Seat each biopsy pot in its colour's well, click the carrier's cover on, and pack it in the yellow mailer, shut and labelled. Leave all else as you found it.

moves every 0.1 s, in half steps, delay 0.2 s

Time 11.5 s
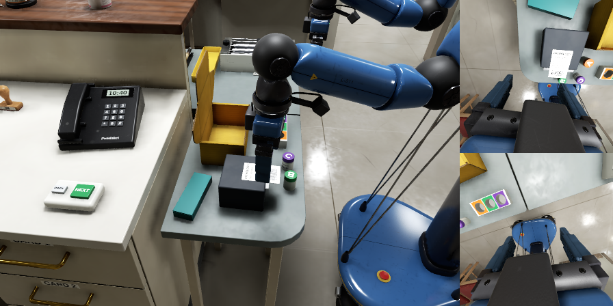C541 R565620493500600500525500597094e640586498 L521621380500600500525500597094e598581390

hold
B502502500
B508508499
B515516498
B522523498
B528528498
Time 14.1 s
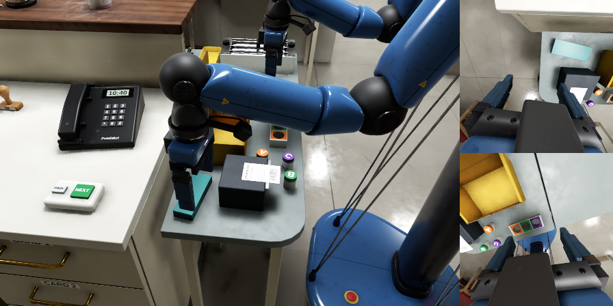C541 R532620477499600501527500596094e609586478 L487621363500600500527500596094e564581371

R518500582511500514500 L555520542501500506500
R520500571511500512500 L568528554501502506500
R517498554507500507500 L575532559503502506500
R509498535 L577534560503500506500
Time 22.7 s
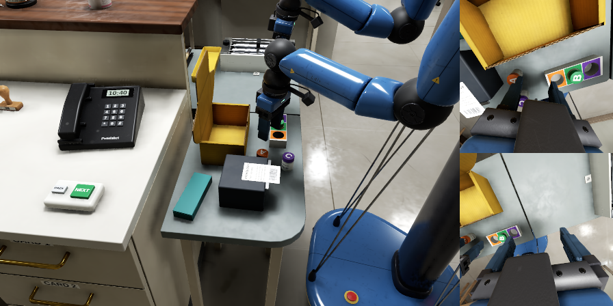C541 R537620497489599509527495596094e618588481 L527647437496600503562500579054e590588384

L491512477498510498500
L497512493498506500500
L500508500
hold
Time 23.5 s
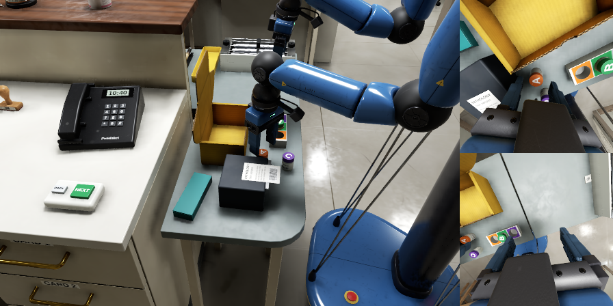C541 R537620497489599509527495596094e618588481 L522650427500600500572500569054e589588382

L500528500
L500530500
L500526500
L500520500
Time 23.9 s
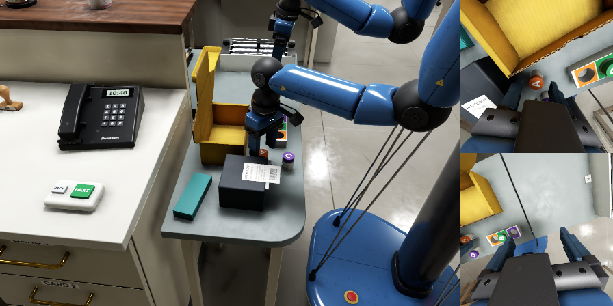C541 R537620497489599509527495596094e618588481 L522654427500600500572500569054e589588383

L500512500500500500474
L500506500
hold
hold
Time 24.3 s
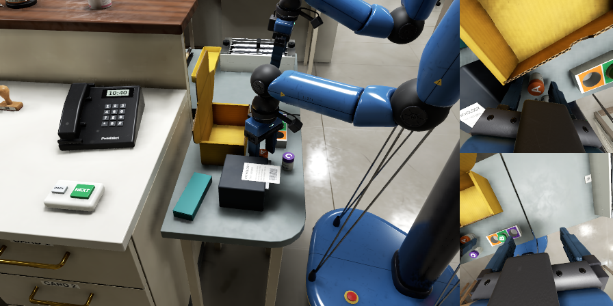C541 R537620497489599509527495596094e618588481 L522658427500600500572500569054e589588383

hold
hold
L502496502500502500500
L503476506500510500500
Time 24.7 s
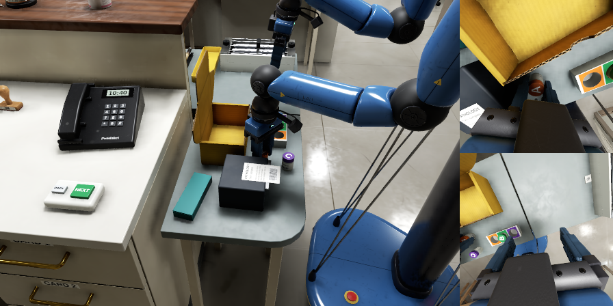C541 R537620497489599509527495596094e618588481 L522658427500600500572500569031e588588383

L507458517500520500497
L520452541500528500500
L531456567500532500500
L540460580500536498500
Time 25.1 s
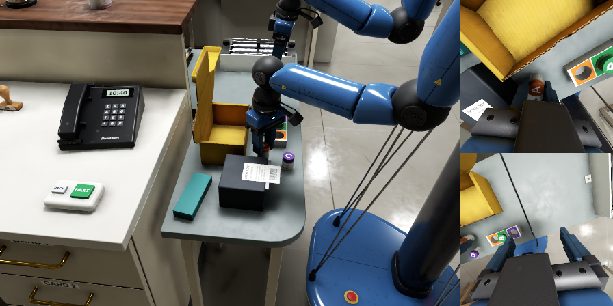C541 R537620497489599509527494596094e618588481 L525651431500600500581500559031e589588384

L546466579500540498500
L541476563500538500500
L531486543500530500500
L516500521500520500500
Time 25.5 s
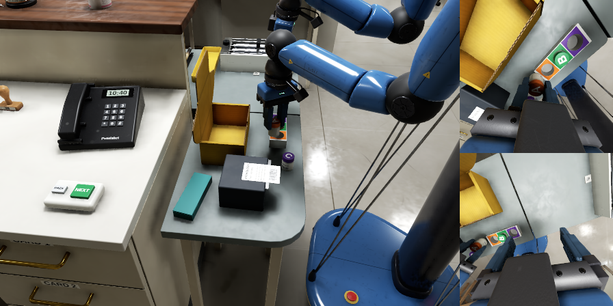C541 R537620497489599509527495596094e618588481 L533644446500600500593500536031e588587388

L505510507500510500500
L502508502502504500500
hold
L500500500
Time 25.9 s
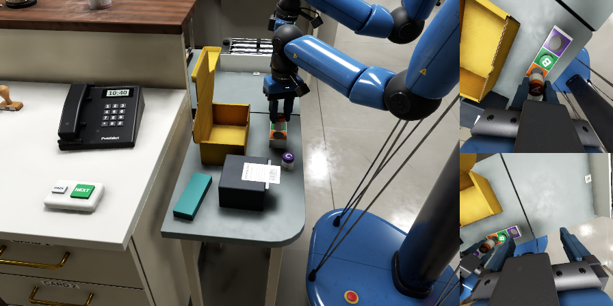C541 R537620497489599509527495596094e618588481 L536644450500600500597500524031e588587390

hold
L500502500
L500516502
L502530502
L502532502
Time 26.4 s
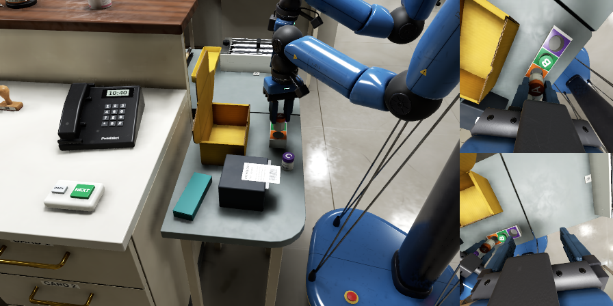C541 R537620497489599509527495596094e618588481 L536645450500600500597500524031e588587390

L500528500
L500528500
L500528500
L500524500
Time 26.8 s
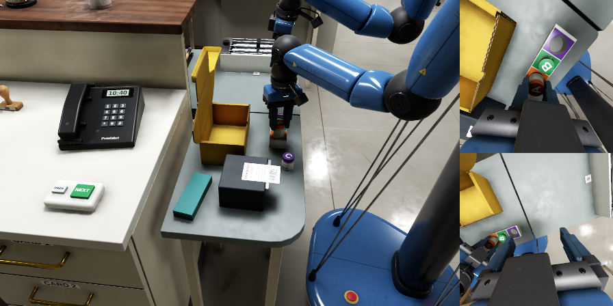C541 R537620497489599509527495596094e618588481 L536651451500600500597500524031e588587390

L500516500500500500509
L500508500
hold
hold
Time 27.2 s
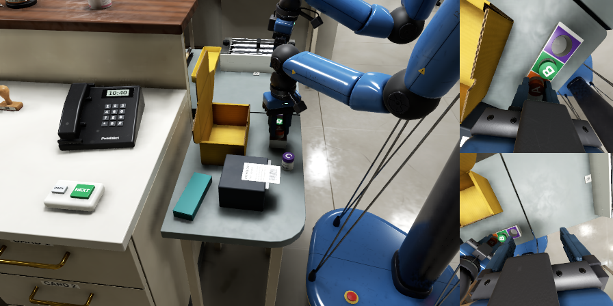C541 R537620497489599509527495596094e618588481 L536657451500600500597500524031e587587390

hold
hold
R506498521 L502482489
R512498542 L503466475502500502514
R514500548 L508464449503500504500
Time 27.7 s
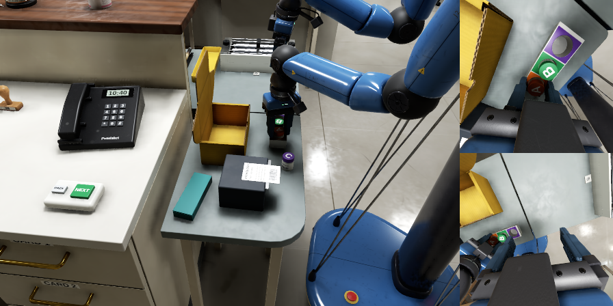C541 R537620497489599509527495596094e618588481 L536657451500600500597500524040e587587390

R512500542 L512470424
R510498531 L513476410
R506498519 L513482408498500498500
L511494422
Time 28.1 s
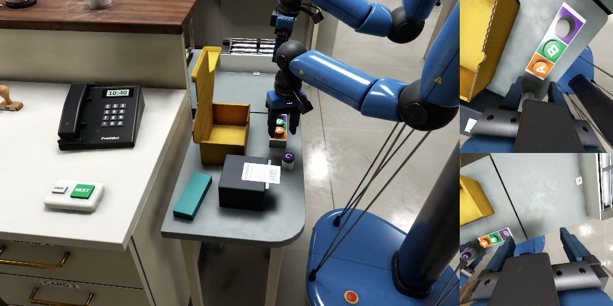C541 R540620508489599508527495596094e619588482 L538649438498600502597501524054e597589379

R501500504 L508504446497502496500
L503510473
L500514492498500498500
R500500500 L502510498
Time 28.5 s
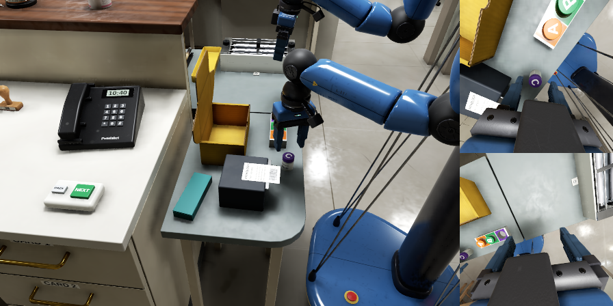C541 R540619509489599509527495596094e619588482 L540648424500600501597500523054e602589374

L500502500
hold
hold
L500514500
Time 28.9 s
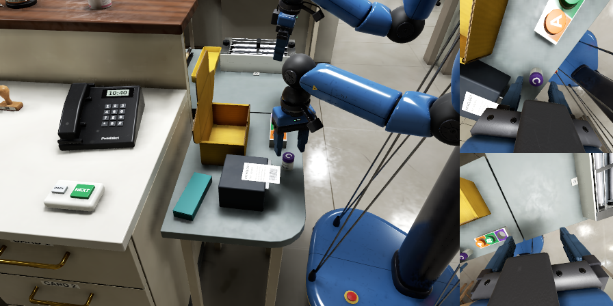C541 R540620510489599509527495596094e619588482 L540650423500600500597500523054e602589373

L500530502
L500532500
L500526500
L500520500
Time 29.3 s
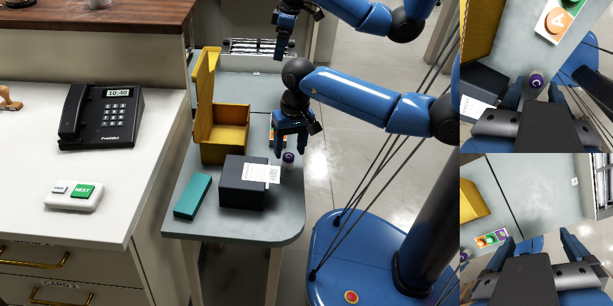C541 R541620509489599509527495596094e619588482 L540653423500600500597500523054e602589374

L500514500
hold
hold
L502498500500500502475
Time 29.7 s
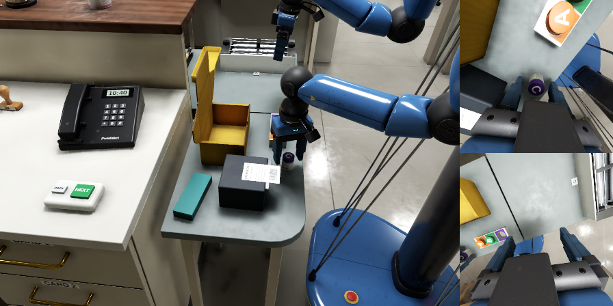C541 R540620509489599509527495596094e619588482 L540658423500600500597500523054e602589374

L502500500
hold
hold
hold
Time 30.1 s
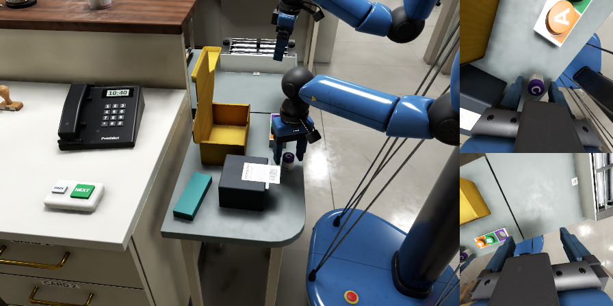C541 R540620510489599509527495596094e619588482 L540658423500600500597500523054e602589374

hold
L500496502500500500496
L502478508
L504458520502500502500
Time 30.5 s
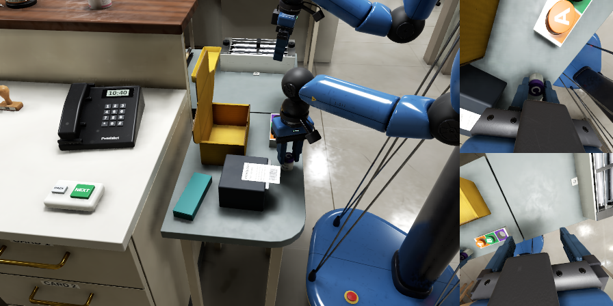C541 R540620509489599509527495596094e619588482 L540658423500600500597500523031e602589374

L507446546505500503500
L511444569505500503500
L509450586505500503500
L502460595
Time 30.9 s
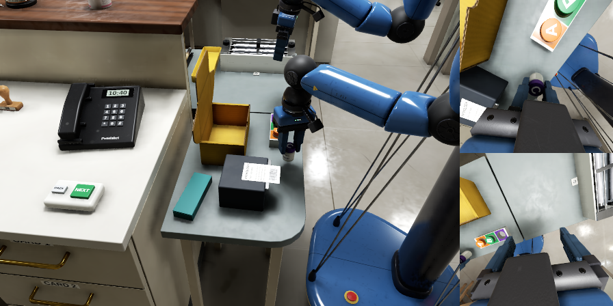C541 R540620509489599509527494596094e619588482 L541649430498600502597502523031e600589375

L497472600
L492484604498500498500
L489494602497500496500
L488500596497500496500
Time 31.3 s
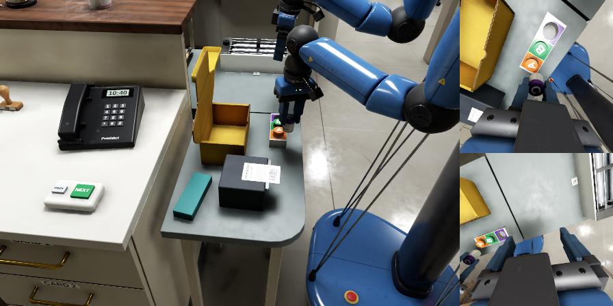C541 R541620509489599509527494596094e619588482 L542641448497600503597502523031e593588384

L490508575497500496500
L492512551
L495514525500500498500
L498512509
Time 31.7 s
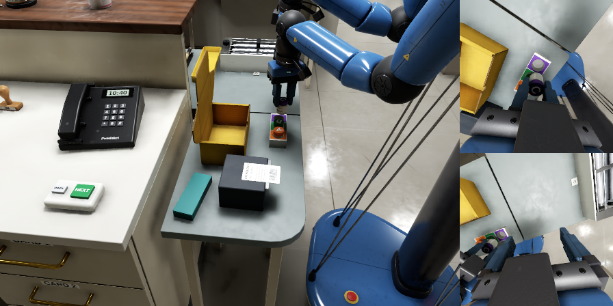C541 R540620510489599509527495596094e619588482 L539642469499600500597501523031e583583401

L500508500
hold
hold
hold
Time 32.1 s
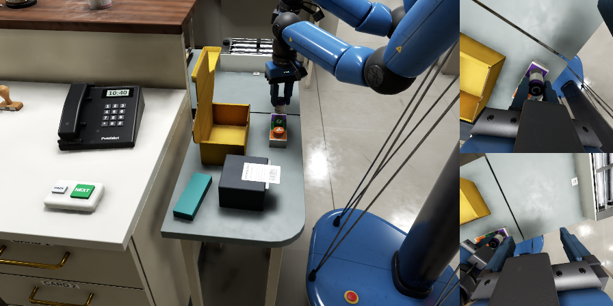C541 R540620509489599509527495596094e619588482 L538644472500600500597500523031e581582405

L500516498
L500532498
L500532498
L500526498
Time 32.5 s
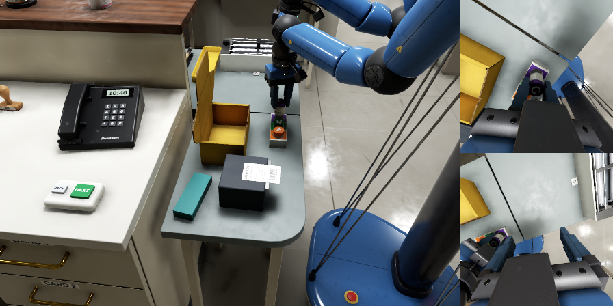C541 R541620510489599509527495596094e619588482 L538647472500600500597500523031e581582405

L500528500
L500530500
L500524500
L500516500500500500510
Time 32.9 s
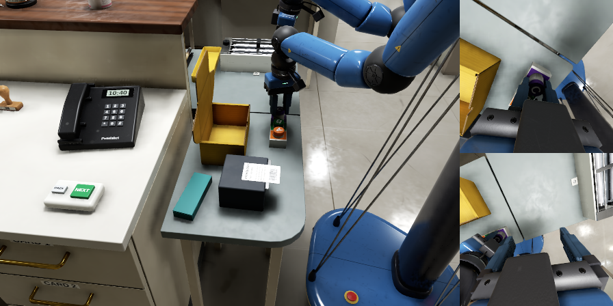C541 R540620509489599509527495596094e619588482 L538655472500600500597500523031e581581406

hold
hold
hold
hold
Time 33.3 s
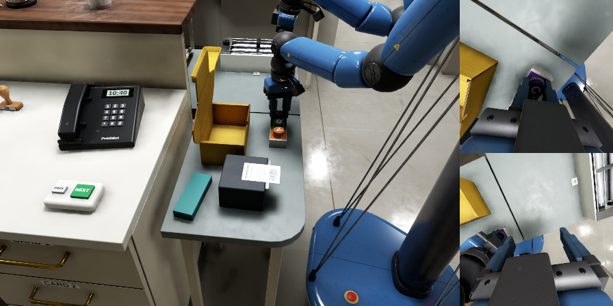C541 R540620510489599509527495596094e619588482 L538657472500600500597500523038e580581406

hold
L499476494
L495454487500502500527
L487450464500506500500
L478456439500510500500
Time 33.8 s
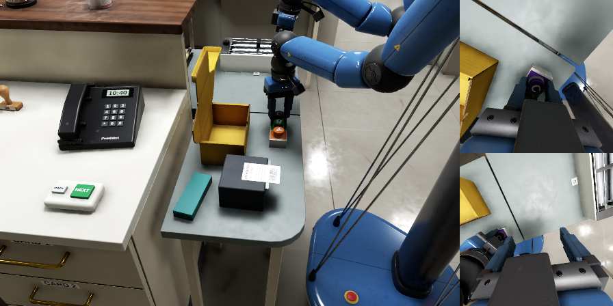C541 R540620510489599509527495596094e619588482 L538655471500600500597500523041e581581405

L467468417500512500500
L459480404500516500500
L454486401498516500500
L451486404498516500500
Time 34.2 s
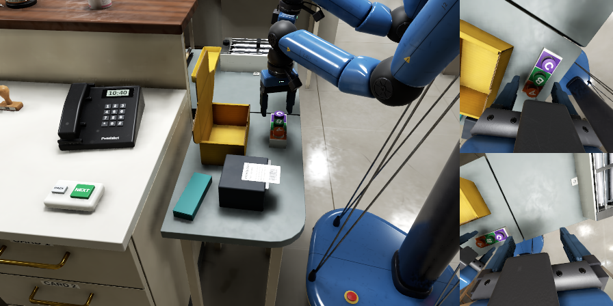C541 R541620510489599509527495596094e619588482 L532645457500600500599500515068e584585394

L447488406498516500500
L444488409498518500500
L438490412498518500500
L432490413500516500500
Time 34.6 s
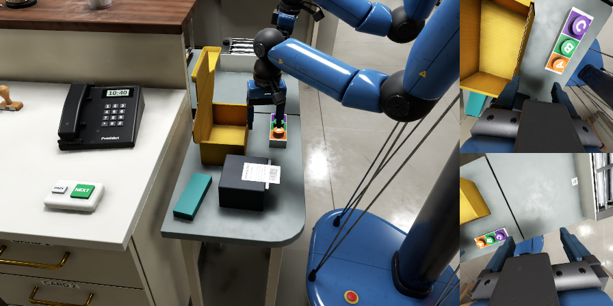C541 R540620509489599509527495596094e619588482 L523642438500600500600500504068e585587388

L429492416500516500500
L425494421498518500500
L420496426498518502500
L417498431498516502500
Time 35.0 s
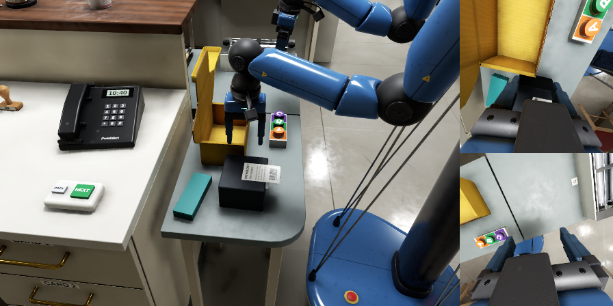C541 R541620509489599509527495596094e619588482 L508640419501600501600499491068e580586385

L414500435498516500500
L413506440500516500500
L427532451500512502500
L444556464498510502500
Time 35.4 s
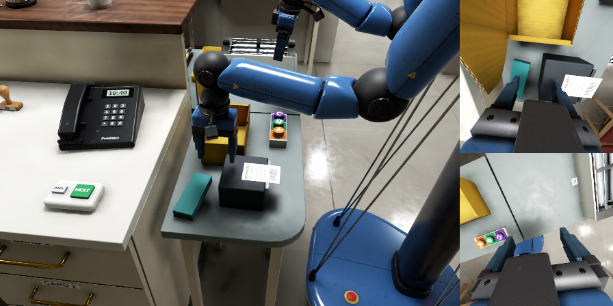C541 R541620510489599509527495596094e619588482 L488640402501600500597499477068e563581383

L467562478
L486552491
L498538498
L500522502
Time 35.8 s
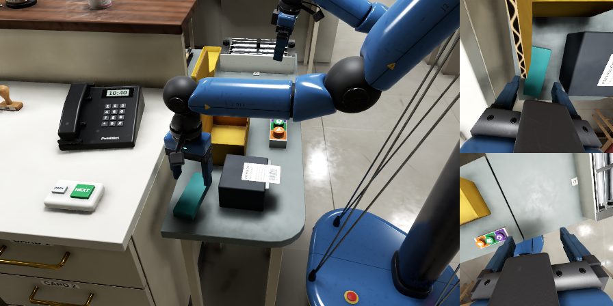C541 R540620509489599509527495596094e619588482 L478651395500600500596500471068e554576383

L502510502
hold
hold
L500516500500502500500
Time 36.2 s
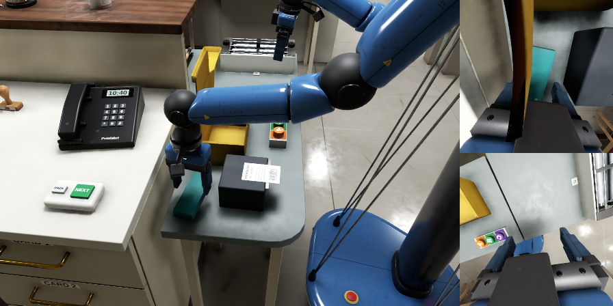C541 R541620510489599509527495596094e619588482 L477656395500600500596500471068e554576383

L500532500
L500534500
L498530500
L500522500
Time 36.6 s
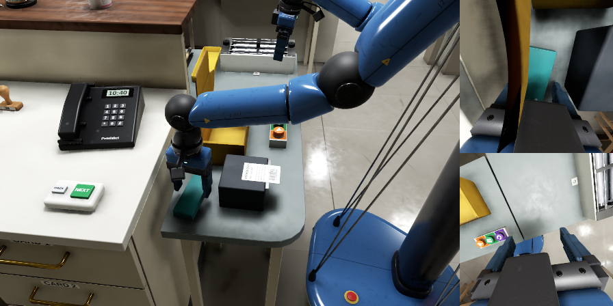C541 R541620509489599509527495596094e619588482 L478659395500600500595500470068e552575383

L500514500
L500506500
hold
hold
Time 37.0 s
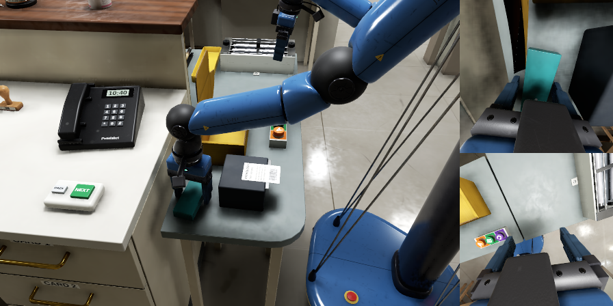C541 R540620510489599509527495596094e619588482 L477665395500600500595500470068e549573383

L500500500502500500477
hold
L500498500500500500500
hold
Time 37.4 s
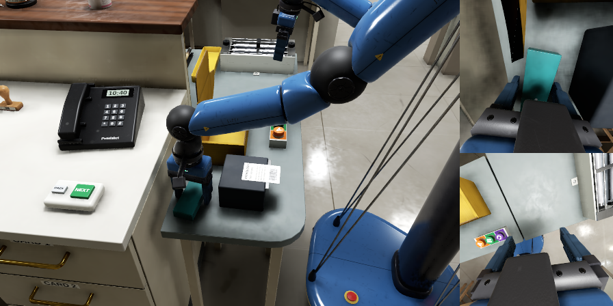C541 R540620510489599509527495596094e619588482 L477665395500600500595500470068e549573383

hold
L502500500500500500492
L500488500
L500466500
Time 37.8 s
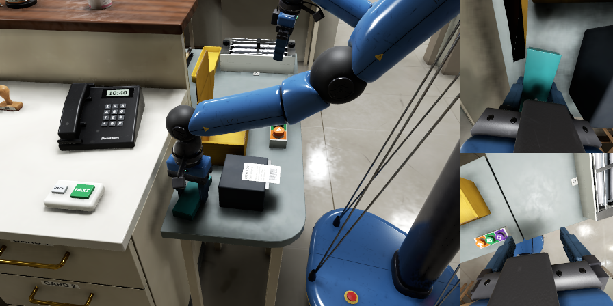C541 R540620509489599509527495596094e619588482 L477665395500600500595500470049e549573383

L503440504500498500500
L511420506
L526414517500498500500
L547422532500496498500
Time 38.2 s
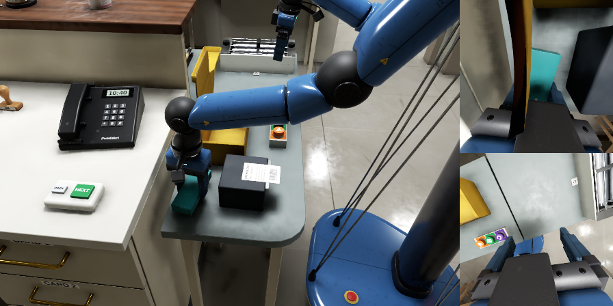C541 R540620509489599509527495596094e619588482 L478655395500600500596500471049e555577383

L564444545500496498500
L576468554500496498500
L583486559500496498500
L585496561500494500500
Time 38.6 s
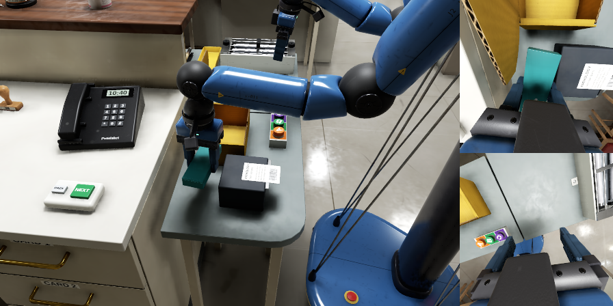C541 R540620509489599509527495596094e619588482 L487641401499600500596500473049e565581383

L584500563
L578502566502496500500
L575502571502494498500
L571502574500494498500
